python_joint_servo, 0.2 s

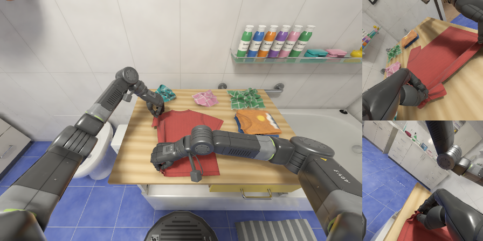R joints 62 29 -82 117 68 -45 -8, 313 83 866, 1 23 -97, -1 97 23, 0, tips 15 38 124, 22 51 126, 4 49 125, -13 47 122, -28 49 109. L joints 65 19 -41 60 76 -91 -61, 573 127 893, -1 7 -100, -2 100 7, 0, tips 15 -41 125, 21 -49 125, 5 -52 126, -12 -47 122, -28 -49 109. Torso joints 284. Base. Head 0 45. Camera 97 1 1373, 67 0 -74, 0 -100 0
right.servo_j([1.084, 0.498, -1.431, 2.034, 1.194, -0.793, -0.139])
right.gripper.move(0.000)
right.move_thumb(0.015, 0.038, 0.124)
right.move_index(0.022, 0.051, 0.126)
right.move_middle(0.004, 0.049, 0.125)
right.move_ring(-0.013, 0.047, 0.122)
right.move_little(-0.028, 0.049, 0.109)
left.servo_j([1.130, 0.338, -0.723, 1.047, 1.335, -1.580, -1.072])
left.gripper.move(0.000)
left.move_thumb(0.015, -0.041, 0.125)
left.move_index(0.021, -0.049, 0.125)
left.move_middle(0.005, -0.052, 0.126)
left.move_ring(-0.012, -0.047, 0.122)
left.move_little(-0.028, -0.049, 0.109)
torso.move(0.284)
base.move(0.000, 0.000, 0.000)
head.move(0.002, 0.784)

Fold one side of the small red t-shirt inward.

right.servo_j([1.058, 0.535, -1.419, 2.045, 1.223, -0.733, -0.191])
right.move_thumb(0.021, 0.078, 0.102)
right.move_index(0.018, 0.024, 0.112)
right.move_middle(0.005, 0.037, 0.118)
right.move_ring(-0.012, 0.047, 0.121)
right.move_little(-0.027, 0.049, 0.109)
left.servo_j([1.159, 0.299, -0.755, 1.054, 1.293, -1.589, -1.005])
left.move_thumb(0.021, -0.083, 0.100)
left.move_index(0.018, -0.027, 0.113)
left.move_middle(0.005, -0.039, 0.119)
